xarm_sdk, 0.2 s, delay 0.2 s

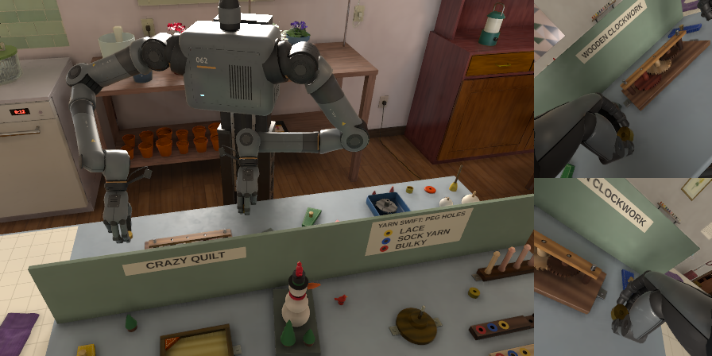R 444 -244 62, 0 1 -100, 97 23 0, 23, tips 17 27 123, 25 68 125, 6 65 125, -13 42 57. L 244 74 59, 0 -2 -100, -97 -25 0, 23, tips 17 -28 124, 25 -66 124, 6 -67 125, -13 -41 58. Base. Camera 1196 339 913, -79 -15 -60, -20 98 1
right.set_servo_cartesian([444.3, -243.8, 62.3, 179.8, -0.3, 103.2])
right.set_gripper_position(203)
right.move_thumb(16.8, 26.9, 123.4)
right.move_index(25.4, 67.7, 124.7)
right.move_middle(5.6, 65.0, 124.6)
right.move_ring(-13.5, 41.9, 57.1)
left.set_servo_cartesian([244.3, 74.4, 59.0, 180.0, -1.1, -75.7])
left.set_gripper_position(200)
left.move_thumb(16.6, -27.6, 123.5)
left.move_index(25.3, -66.3, 124.0)
left.move_middle(5.6, -67.1, 124.7)
left.move_ring(-13.4, -41.5, 57.9)
base.move(0.0, 0.0, 0.0)

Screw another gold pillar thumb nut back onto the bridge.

right.set_servo_cartesian([455.2, -178.0, 112.4, 180.1, -0.3, 106.5])
right.set_gripper_position(66)
right.move_thumb(17.8, 42.0, 119.3)
right.move_index(24.4, 59.7, 122.7)
right.move_middle(5.6, 57.5, 122.1)
right.move_ring(-13.4, 42.3, 56.3)
left.set_servo_cartesian([312.3, 62.2, 107.2, 179.9, -0.6, -73.8])
left.set_gripper_position(68)
left.move_thumb(17.6, -43.1, 119.5)
left.move_index(24.8, -59.8, 123.0)
left.move_middle(5.6, -58.6, 121.7)
left.move_ring(-13.4, -42.1, 56.5)
base.move(0.2, 0.0, 0.0)
